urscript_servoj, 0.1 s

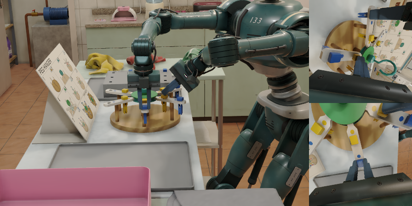R joints 93 9 -99 71 -84 85 -9, 511 -7 112, -1 -3 -100, -95 31 0, 17. L joints 93 13 -108 123 -150 70 4, 404 -85 127, 64 -43 -64, 53 -37 77, 0. Torso joints 384. Base. Camera 1038 1613 697, -31 -89 -32, -94 34 -3
servoj([1.6297, 0.1489, -1.7304, 1.2469, -1.4701, 1.4795, -0.1658]) # right
rq_move(216) # right
servoj([1.6150, 0.2266, -1.8866, 2.1446, -2.6190, 1.2152, 0.0629]) # left
rq_move(255) # left
set_torso([0.384])
set_base([0.000, 0.000, 0.0000])

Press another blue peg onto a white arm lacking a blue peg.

servoj([1.6244, 0.1491, -1.7304, 1.2431, -1.4679, 1.4740, -0.1712]) # right
rq_move(255) # right
servoj([1.6229, 0.2285, -1.8777, 2.1457, -2.6007, 1.2109, 0.0544]) # left
set_torso([0.383])
set_base([0.000, 0.000, -0.0002])
